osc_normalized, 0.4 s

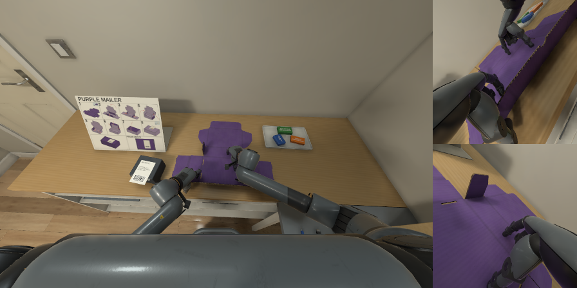R 500 -86 17, 1 2 -100, 98 22 1, 60, tips 16 -6 124, 28 96 125, 6 43 75, -13 40 67. L 373 118 25, 10 -3 -100, -89 45 -10, 28, tips 18 -16 107, 27 -77 109, 6 -44 75, -13 -40 67. Base. Head 0 55. Camera 117 1 711, 58 0 -82, 0 -100 0

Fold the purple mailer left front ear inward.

[0.000, 0.000, 0.000, 0.000, 0.000, 0.000, 0.06, 0.000, 0.000, 0.000, 0.000, 0.000, 0.000, 0.000, 0.000, 0.000, 0.000, 0.000, 0.000, 0.132, 0.005, -0.102, -0.014, -0.003, -0.042, 0.42, 0.000, 0.000, 0.000, 0.000, 0.000, 0.000, 0.000, 0.000, 0.000, 0.000, 0.000, 0.000, 0.000, 0.000, 0.000, 0.000, 0.000]
